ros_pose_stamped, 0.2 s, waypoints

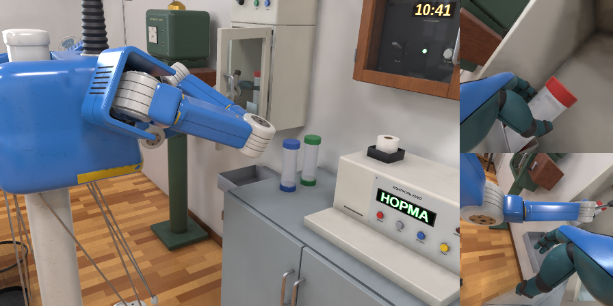R 350 99 1005, 0 0 -100, 73 69 -1, 75, tips 15 2 124, 21 91 125, 4 92 126. L 781 285 1090, 98 -20 -9, -20 -98 -1, 46, tips 16 -16 124, 21 -77 125, 4 -77 125. Base. Camera -177 -1089 1399, 48 80 -35, 86 -50 3
right_pose: {position: {x: 0.3498, y: 0.0990, z: 1.0046}, orientation: {x: -0.396, y: -0.918, z: 0.003, w: 0.001}}
right_gripper: {position: 0.0747}
right_thumb: {thumb_x: 0.0153, thumb_y: 0.0018, thumb_z: 0.1245}
right_index: {index_x: 0.0214, index_y: 0.0913, index_z: 0.1252}
right_middle: {middle_x: 0.0036, middle_y: 0.0917, middle_z: 0.1256}
left_pose: {position: {x: 0.7805, y: 0.2854, z: 1.0899}, orientation: {x: 0.734, y: -0.077, z: 0.671, w: 0.065}}
left_gripper: {position: 0.0459}
left_thumb: {thumb_x: 0.0159, thumb_y: -0.0163, thumb_z: 0.1244}
left_index: {index_x: 0.0211, index_y: -0.0772, index_z: 0.1254}
left_middle: {middle_x: 0.0038, middle_y: -0.0773, middle_z: 0.1253}
base: {forward: 0.0000, left: 0.0000, turn_left: 0.000}

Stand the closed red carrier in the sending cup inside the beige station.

right_pose: {position: {x: 0.3498, y: 0.0989, z: 1.0047}, orientation: {x: -0.396, y: -0.918, z: 0.003, w: 0.001}}
right_gripper: {position: 0.0746}
right_thumb: {thumb_x: 0.0154, thumb_y: 0.0013, thumb_z: 0.1245}
right_index: {index_x: 0.0213, index_y: 0.0914, index_z: 0.1252}
right_middle: {middle_x: 0.0036, middle_y: 0.0916, middle_z: 0.1256}
left_pose: {position: {x: 0.7803, y: 0.2854, z: 1.0887}, orientation: {x: 0.735, y: -0.077, z: 0.670, w: 0.066}}
left_gripper: {position: 0.0327}
left_thumb: {thumb_x: 0.0152, thumb_y: -0.0163, thumb_z: 0.1244}
left_index: {index_x: 0.0202, index_y: -0.0772, index_z: 0.1254}
left_middle: {middle_x: 0.0039, middle_y: -0.0763, middle_z: 0.1253}
base: {forward: 0.0001, left: 0.0000, turn_left: 0.000}
